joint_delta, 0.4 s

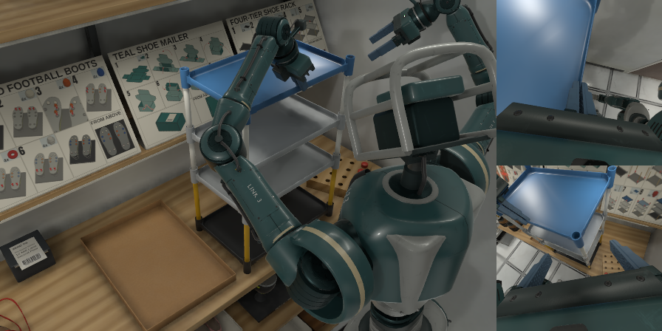R joints 136 80 -82 96 116 -93 -6, 402 -380 635, 61 43 -66, 58 -82 0, 110. L joints 110 -2 -64 62 107 -89 -18, 446 -146 583, 3 -55 -83, -100 0 -3, 3. Torso joints 506. Base. Camera -271 666 1127, 60 -52 -60, -66 -75 -1

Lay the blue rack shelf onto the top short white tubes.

R500500500501500500501500 L468519490554480525513497 B500500500
